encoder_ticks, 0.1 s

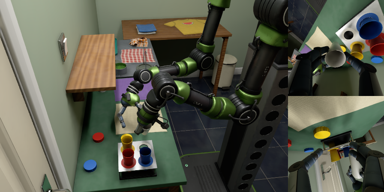R joints -18 3 91 27 -44 -141, 527 73 81, -1 80 -60, -97 12 19, 68, tips 0 -43 145, 12 42 147, -12 42 147. L joints 5 0 122 -1 -93 -134, 481 194 172, 1 -45 -89, 72 62 -31, 33, tips 0 25 145, 12 -25 147, -12 -25 147. Torso joints 678. Base. Camera 563 869 800, -9 -81 -58, -99 12 -1
1843,2078,3079,2359,1547,440,68,0,-43,145,12,42,147,-12,42,147,2105,2045,3438,2041,984,522,33,0,25,145,12,-25,147,-12,-25,147,678,0,0,2048

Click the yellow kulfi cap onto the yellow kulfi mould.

1795,2130,3027,2216,1541,453,68,0,-42,145,12,42,147,-12,41,146,2026,2053,3428,1886,988,518,19,0,14,142,12,-16,144,-12,-16,144,678,0,0,2048
